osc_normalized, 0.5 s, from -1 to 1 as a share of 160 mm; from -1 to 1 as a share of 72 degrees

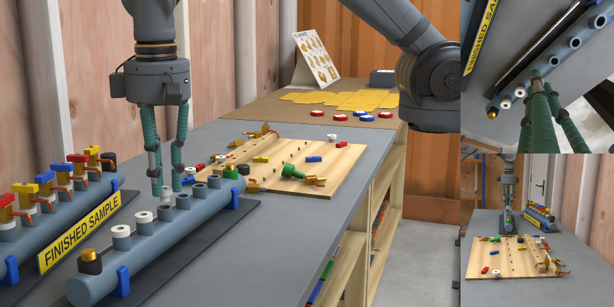R 609 157 124, 0 0 -100, -5 -100 0, 24. Base. Camera 178 859 397, 39 -88 -27, -92 -40 -2

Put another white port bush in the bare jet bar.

[0.016, 0.004, -0.040, -0.007, 0.006, 0.000, 1.00, 0.000, 0.000, 0.000]
